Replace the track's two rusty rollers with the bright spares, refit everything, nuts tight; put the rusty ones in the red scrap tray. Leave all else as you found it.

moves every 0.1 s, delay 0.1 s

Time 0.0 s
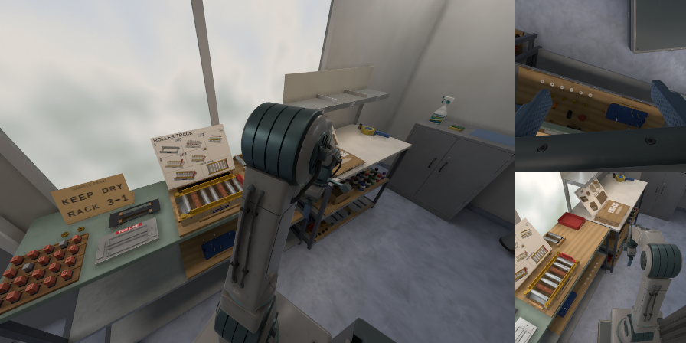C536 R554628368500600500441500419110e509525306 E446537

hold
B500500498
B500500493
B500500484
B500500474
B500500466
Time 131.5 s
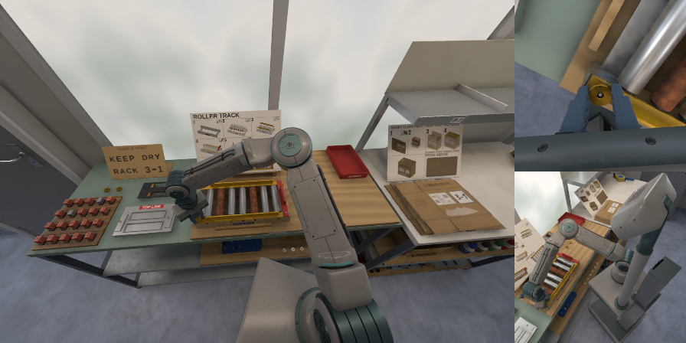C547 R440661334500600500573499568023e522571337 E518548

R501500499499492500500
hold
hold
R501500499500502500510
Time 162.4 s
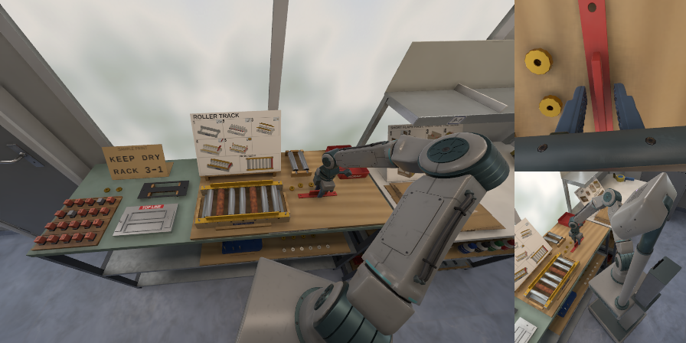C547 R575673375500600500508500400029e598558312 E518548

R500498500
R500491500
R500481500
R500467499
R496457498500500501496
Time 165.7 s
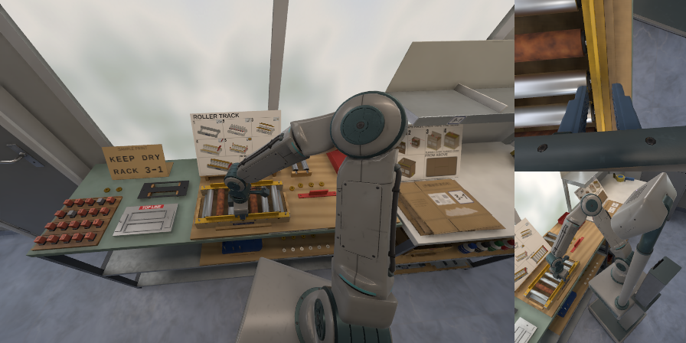C547 R485658338500600500508500400025e545540315 E518548

R500510499
R500506500
hold
hold
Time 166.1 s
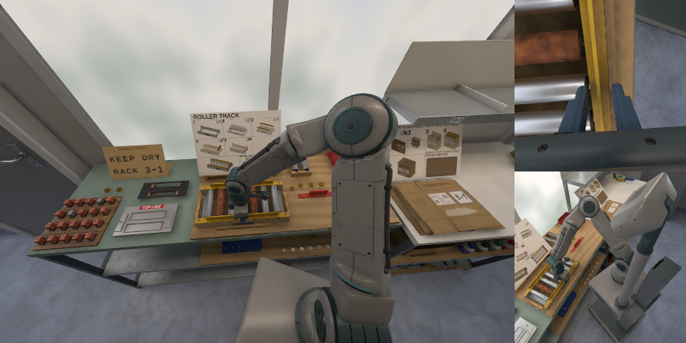C547 R485661338500600500508500400025e544541317 E518548

R501500500500500500474
hold
R500500500
hold
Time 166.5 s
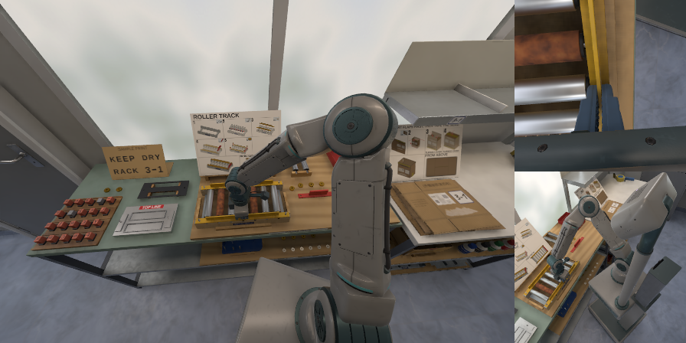C547 R485661338500600500508500400003e544541317 E518548

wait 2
R500497500
R500494500
R500490500
R500486500
R500480500
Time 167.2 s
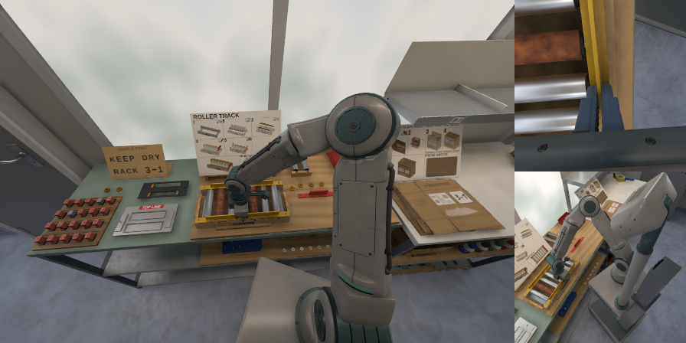C547 R485659338500600500508500400003e545539315 E518548

R501477500
R509477500
R520479502
R540485503e529488479
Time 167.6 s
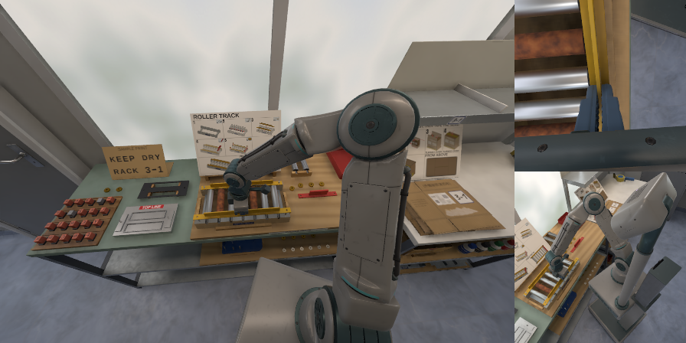C547 R487650338500600500508500400003e550535309 E518548

R556492504
R568497505
R571499506
R571499506
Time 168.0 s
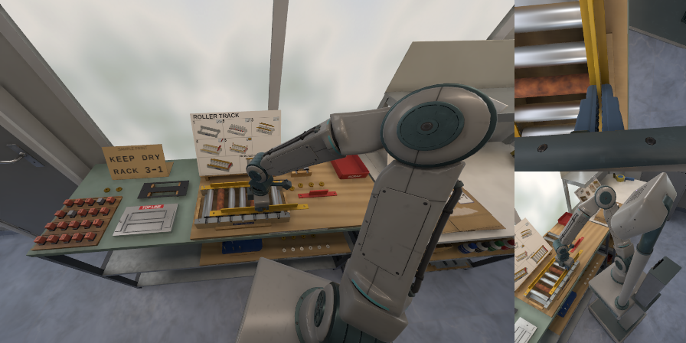C547 R509647340500600500508500400003e564530298 E518548

R571499505
R571499505e532498475
R571499505
R572499506
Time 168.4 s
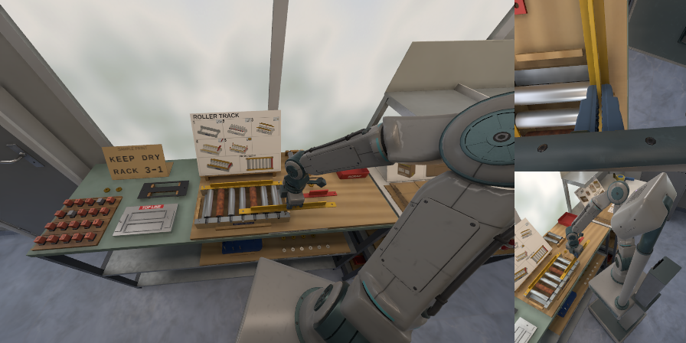C547 R538647342500600500508500400003e577529288 E518548

R572499506
R572499506
R572500506
R572500506
